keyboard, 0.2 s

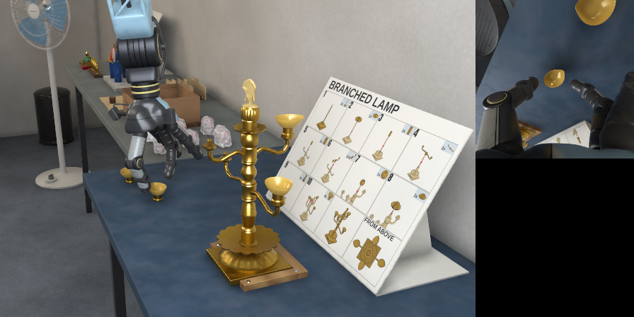R -174 465 1162, 9 99 -5, 48 0 88, 60, tips 0 -43 176, 30 125 157, 0 41 178, -30 125 157. Base. Camera 522, 0 34 94, 100 -1 0

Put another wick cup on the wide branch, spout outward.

> f10 w1 x21 thumb 0 7 0 middle 0 -7 0
